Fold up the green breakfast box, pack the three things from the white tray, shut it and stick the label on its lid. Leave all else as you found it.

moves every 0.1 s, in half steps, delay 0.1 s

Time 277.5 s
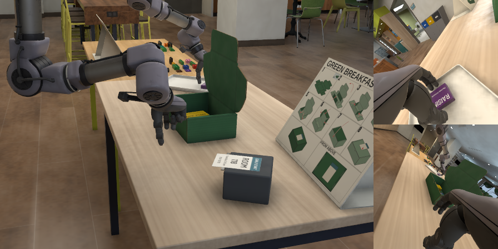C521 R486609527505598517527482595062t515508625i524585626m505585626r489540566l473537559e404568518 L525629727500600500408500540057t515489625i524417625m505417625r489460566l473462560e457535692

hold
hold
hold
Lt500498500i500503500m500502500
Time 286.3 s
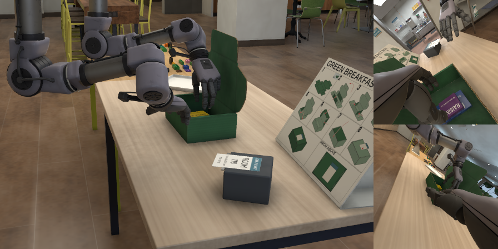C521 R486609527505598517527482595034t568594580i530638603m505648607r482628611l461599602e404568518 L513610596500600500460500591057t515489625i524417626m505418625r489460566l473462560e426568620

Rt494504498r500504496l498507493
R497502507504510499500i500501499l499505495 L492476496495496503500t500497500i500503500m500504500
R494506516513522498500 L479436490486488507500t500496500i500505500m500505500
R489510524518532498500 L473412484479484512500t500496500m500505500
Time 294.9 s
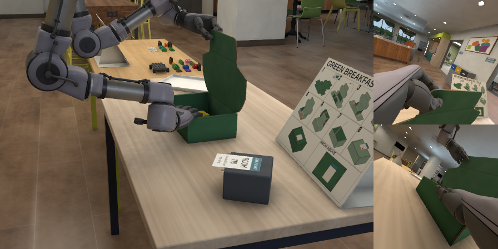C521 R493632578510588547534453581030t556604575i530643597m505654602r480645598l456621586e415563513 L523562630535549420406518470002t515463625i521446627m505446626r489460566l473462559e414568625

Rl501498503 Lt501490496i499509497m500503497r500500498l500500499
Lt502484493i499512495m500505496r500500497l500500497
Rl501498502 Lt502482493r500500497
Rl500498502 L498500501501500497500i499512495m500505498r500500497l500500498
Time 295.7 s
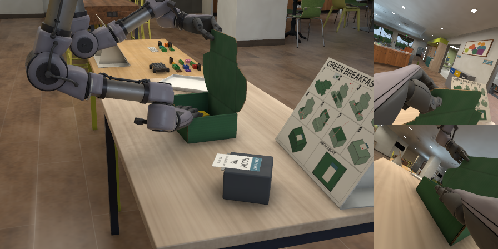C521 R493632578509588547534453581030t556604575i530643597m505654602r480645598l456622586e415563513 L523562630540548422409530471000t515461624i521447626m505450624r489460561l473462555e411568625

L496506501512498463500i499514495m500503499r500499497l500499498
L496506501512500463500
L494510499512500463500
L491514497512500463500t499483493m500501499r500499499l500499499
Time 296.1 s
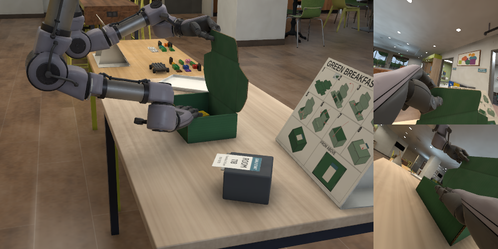C521 R493632578509588547534453581030t556604575i530643597m505654602r480645598l456622586e415563513 L524563630553542426421556475000t517461624i521446627m505451624r488459557l473462553e405569628

L485518496512500463500
L481524493512500463500
L478526493512500463500t498484494r500499499l500499499
L479526494512500463500
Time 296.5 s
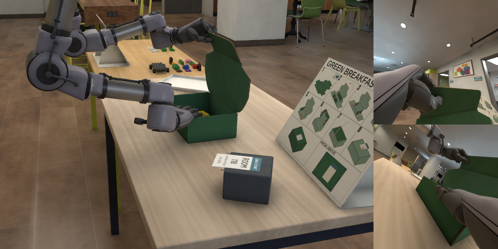C521 R493632578509588547534453581030t556604575i530643597m505654602r480645598l456622586e415563513 L521564629563532429439577481000t517460623i521445627m505450624r488458556l472461552e400568635

L485530496512500463500
L489532498512500463500t498487495m500504498
L491534497512500463500i499517494m500505498
L492536498513500465500
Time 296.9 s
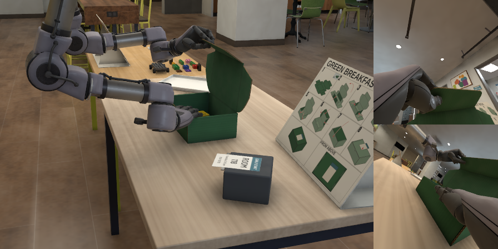C521 R493632578510588547534453581030t556604575i530643597m505654602r480645598l456622586e415563513 L519569628571519432463592488000t516459623i521446627m505447625r488457555l472460551e401568639

L496538501513500465500
L500542500511502466500
L501544502512502468500
L502542503512502471500t501485494i499512495m500508496
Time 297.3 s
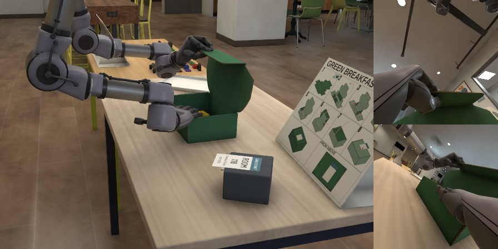C521 R493632578509588547534453581030t556604575i530643597m505654602r480645598l456622586e415563513 L518576628574505433489599496000t514461624i521449626m505446625r488457555l472460551e411567641

L501528502508502483500
Lt503483494i499509496
hold
hold
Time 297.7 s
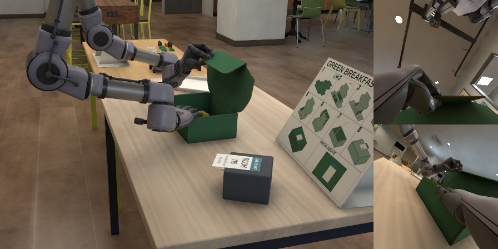C521 R493632578510588547534453581030t556604575i530643597m505654602r480645598l456622586e414563513 L520580629575498434504600501000t513462624i521451625m505445625r488457555l472460551e422565644

hold
L493504500
Rl500499502 L486494497496500515500t505482493i499507497m500510496
L479482494492500527500
L477476494491502533500
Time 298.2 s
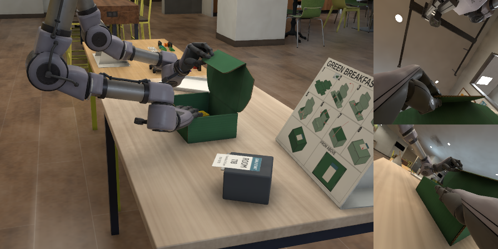C521 R493632578510588547534453581030t556604575i530643597m505654602r480645598l456622585e414563513 L519579628575500434500600500000t513462624i521451625m505445625r488457555l472460551e418566643

L479474494491502533500
Rl501497504 L483474497489500531500
L486474497489500531500m500506497
Rl501496505 L491474497489500531500
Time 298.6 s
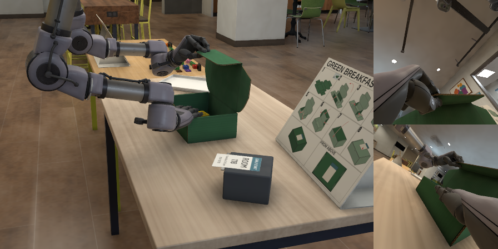C521 R493632578510588547534453581030t556604575i530643597m505654602r480645598l455623584e415563513 L515574627573513433477597493000t514463624i521451625m505448625r488457555l472460551e403567640

L492476498490500528500t503486495i500506498m500504498
Ri500499501l501495505 L493484500492500517500t501495499i500502500m500501500
Rl501498502 L496494501t500501500i500501500m500499500
Ri500500501l501497503 L497500499i500501500m500499500
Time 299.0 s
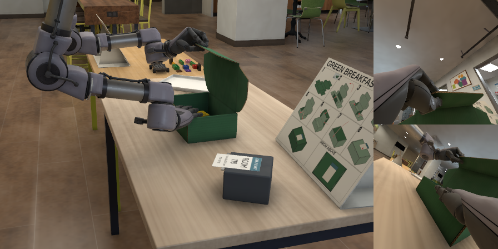C521 R493632578510588547534453581029t556604575i530643597m505654602r480645598l456621587e415563513 L514569627569522431459590487000t515463624i521450626m505448625r488457555l472460551e395567638

Rl501500500 Lt500501500i500499500m500498500
Lm500498500
Ri499497504l501500500 Lt500502500i500497501m500496500
Ri499496505l500500501 Lt500506499i501490500m500493500r500501503l500501502
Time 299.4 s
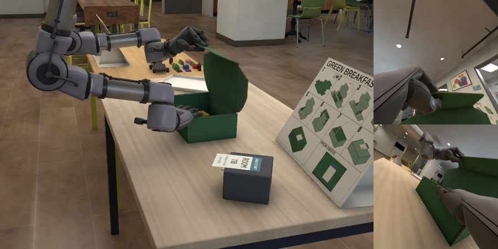C521 R493632578509588547534453581031t556604575i531645595m505654602r480645598l456621586e415563513 L514569627569522431458590486002t514465625i521450625m505446625r488457555l472460551e395567638

Lt500508499i501485500m500493500r500503506l501502505
Ri499496505 Lt500504500i501486500r500502508l501502506
Ri499496505l501497503 Lt501500500i501495499r500501506l500501505
R489524498l501496504 Lt501497500i500501499r500500504l500500504
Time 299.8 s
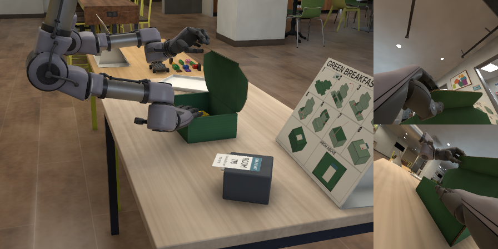C521 R493632578509587548534452581030t556604575i530645596m505654602r480645598l455624584e415563513 L514569627569522431459590487019t514472624i522437626m505439625r489460561l473462555e395567638

Ri499495505l501498502 Li500502500
Lr500500502
Rl501499502 L493500504
Ri500498501l501499502 L472490526499500503500
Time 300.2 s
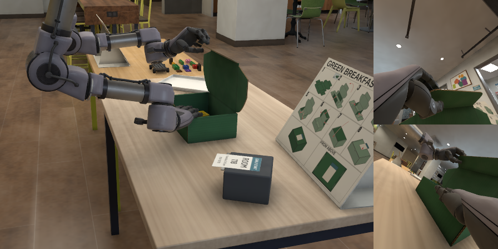C521 R493632578509587548534452581029t556604575i530642598m505654602r480645598l456622585e415563512 L514569627569522431459590487017t515469624i522437626m505438625r489460565l473462559e395567638

L447482550499500506500
Ri500498502 L436480562499500503500
Rl501498502 L440482557501500497500
L463490534
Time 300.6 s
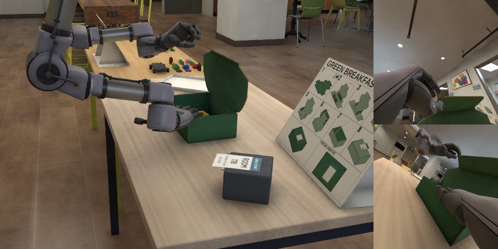C521 R493632578510588547534453581029t556604575i530641598m505654602r480645598l455623584e415563513 L505566636569523431456589486017t515469624i522437626m505438625r489460566l473462559e385563651

Rl501497503
Rl501498503 L499500498499500498500
Rl501497503
Rl501498503
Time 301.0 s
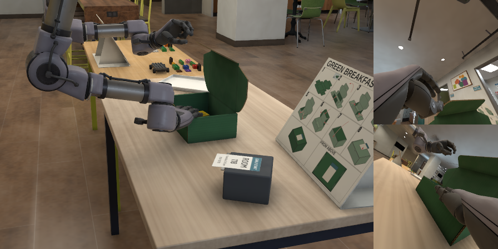C521 R493632578509588547534453581029t556604575i530642598m505654602r480645598l456622585e415563513 L500565641569522431458590487017t515469624i522437626m505438625r489460566l473462559e381559657

Ri500499502
Rl501498503 Lt514495500i501487501m500494502r500501501
Ri500500501l501498502 Lt538477492i504459498m500470506r500500518l500501506
Ri500500501 Lt548459477i506442487m500440499r499477546l499493528
Ri500500501 Lt533447462i506440473m500430484r494426547l492457544
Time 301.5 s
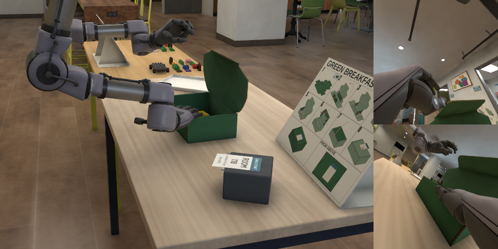C521 R493632578509588547534453581030t556604575i530643597m505654602r480645598l456621586e415563513 L500564641569522431458590487024t533463624i523420627m505428628r489461571l473463561e381559657

Ri500499501l501498503 Lt502448458i504464479m500448478r491400512l484422522
Ri499498502 Lm500469478r493423484l485430499
Ri500499501l501498503 Lt490486489i501492492
Ri499498502l501499502 Lt496496498i501496495m500493492r499490490l498491493
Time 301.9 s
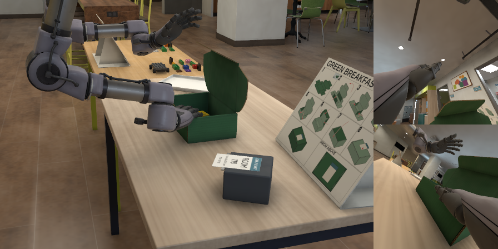C521 R493632578509588547534453581030t556604575i530644596m505654602r480645598l456622586e415563513 L500564641569522431458590487028t562401577i530362603m505354609r481365607l459392598e381559657

Ri499498503 L498504504503500501500t497498499i500496496m500497497l499494493
Rl501499502 L501518526513504506500l499495494
L506534549524510511500t500499499
Ri499496503l501497503 L508542562528512513500t500500499i500500499
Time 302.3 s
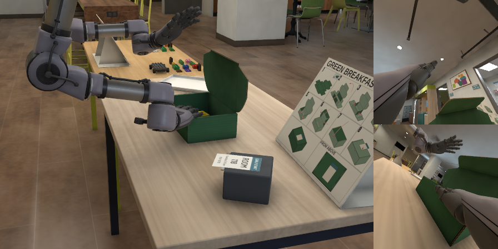C521 R493632578510588547534453581030t556604575i530645596m505654602r480645598l455623584e415563513 L500566643568526432457590491030t557397575i530357597m505346602r480355598l456380587e382559659

Ri499496504l501497504 L507546565529512514500t499500500i500501500
Ri499497502l501498502 L507548565532512515500
Ri499498502l501498502 L507550565531512513500
Ri500500501l502494506 L507554565531512513500i500499500
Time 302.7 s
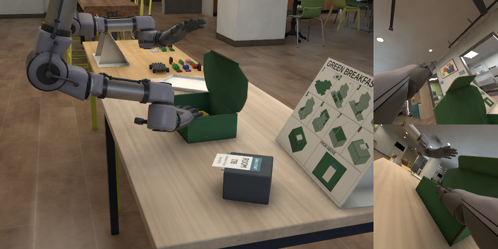C521 R493632578510588547534453581029t556604575i530642598m505654602r480645598l455623584e415563513 L502577657558548434448584516029t556396574i530358597m505346602r480355598l456379585e390555669

Rl501497502 L508556562531512513500
Rl501499500 L508556562529512514500
Ri500499500l500500498 L511558560530512516500
Rl500501497 L512558554532512515500
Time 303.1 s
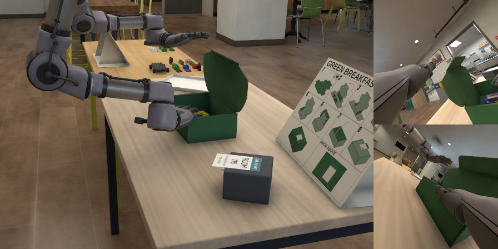C521 R493632579510588547534453581030t556604575i530643597m505654602r480645598l456619589e414563513 L504590672546567442443573538030t555396574i530356597m505346602r480355598l456378585e403554673

Rl500501497 L514560553533512514500
Rl500501497 L516558545531512513500
Ri500501500l500501496 L519558540531512513500
Rl500502495 L524558532532512515500
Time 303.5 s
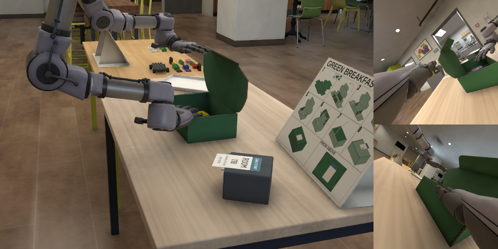C521 R493632578510588546534453582029t556604575i530642597m505654602r480645598l456621587e414563513 L507604685534583456441556559030t555396574i530357597m505346602r480355597l456378585e420551675

Rl500500498 L525556519529510514500
Rl500500498 L517536482517504508500
Ri500499502l500500499 L507518442506496501500
L499512423499492498500
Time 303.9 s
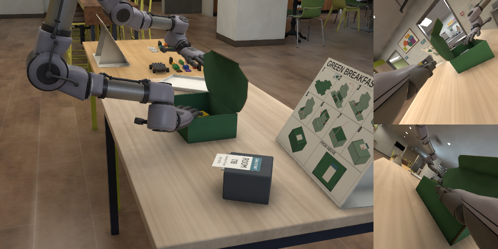C521 R493632578509588547534453581030t556604575i530645595m505654602r480645598l456623582e414563513 L512614688524592470442539572030t555396574i530357597m505346602r480355597l456378585e435547672

Rl500500501 L501506425498492497500
L492504438499492498500
L477506443497492499500
Ri500497503l501499502 L456504460498492501500
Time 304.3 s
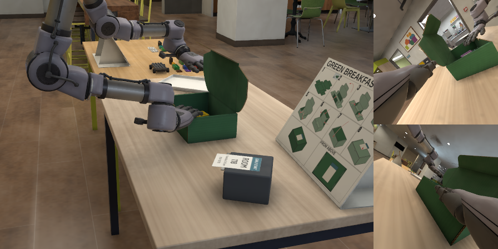C521 R493632578509588547535453581031t556604575i531646594m505654602r480645598l455623581e415563513 L512616672527592471438540568030t555396574i530357597m505346602r480355597l456378585e423558662

Rl501499503 L445500472498492504500
Ri500497503 L445498475498494511500i500503503
Ri499496504 L451496473497496517500i500500499
Ri500498502 L461490471495500525500i500502501
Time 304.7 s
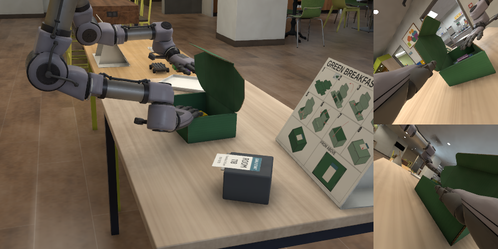C521 R493632578509588547534453581030t556604575i530643597m505654602r480645598l455624582e415563513 L502616665525593471433538564029t555396574i530358599m505346602r480355597l456378585e408562657

Ri500501500l501498503 L468484471493502533500i500498497
Ri500502498l501498503 L479482473493504536500i500498497
Rl501498503 L483480471493504536500
Rl501498504 L488480467492502534500
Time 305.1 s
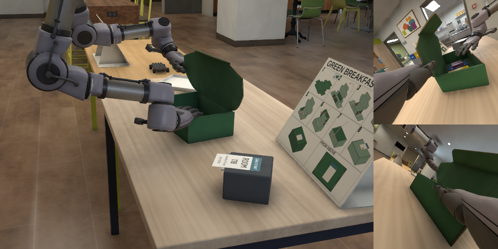C521 R493632578509588547534453581030t556604575i530644596m505654602r480645598l455623583e415563513 L495613658503594467426524562029t555396574i530358597m505346602r480355597l456378585e407564654

Rl501497504 L488478465492502534500
Ri500499500l501496505 L488476457495502525500i500499499
Ri500501498l501497504 L486476450500500514500i500501502
Ri500501498l501497504 L487480444503496508500
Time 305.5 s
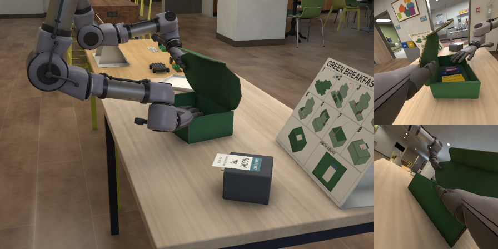C521 R493632578509587548534452581029t556604575i530643598m505654602r480645598l456622585e415563512 L492608651481591462422509562030t556396574i530356595m505346602r480355597l456378585e412565649

Ri500501498l501498503 L496484440503490505500i500502503
Ri500499500 L506492436504484502500t500499500i500501502
Ri500499500l501499501 L511500437504482502500t496498500
Ri500498500l500501499 L510502443504486502500t499499499
